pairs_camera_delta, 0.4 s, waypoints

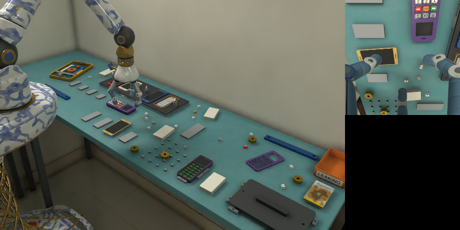R -174 -60 1299, -2 86 51, 94 -15 29, 81, tips 0 -48 147, 42 24 147, -42 24 147. Base. Camera 1516, 2 -86 -51

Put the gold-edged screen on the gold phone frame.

position x=-23 y=+43 z=-33 rotation rx=-0.9 ry=+28.3 rz=+17.4 grip=+1 thumb thumb_x=+0 thumb_y=+0 thumb_z=+0 index index_x=+0 index_y=+0 index_z=+1 middle middle_x=+0 middle_y=+0 middle_z=+0 | base forward=+0 left=+0 turn_left=+0.0
